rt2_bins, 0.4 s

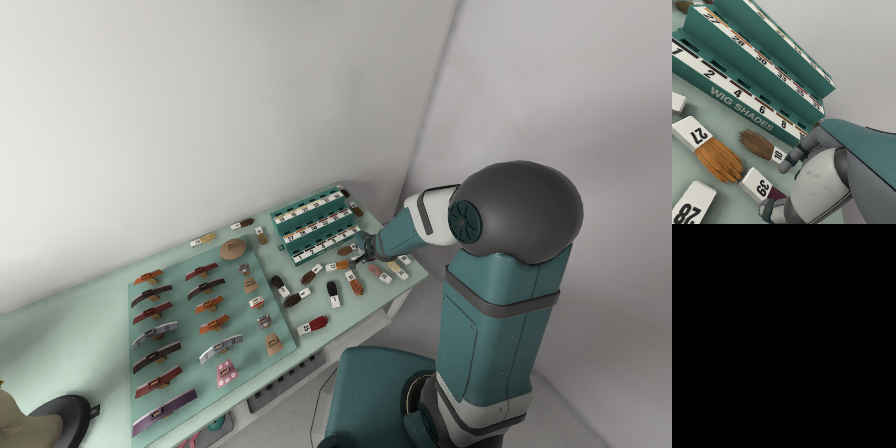R 449 204 41, 2 -2 -100, 88 47 0, 21, tips 15 22 124, 15 72 125, 6 43 74. Base. Head 13 50. Camera 15 191 715, 63 15 -77, 23 -97 0

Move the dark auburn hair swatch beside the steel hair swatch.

0 139 131 133 130 128 124 179 129 124 128 128 132 128 128 128 128 128 128 128 128 128
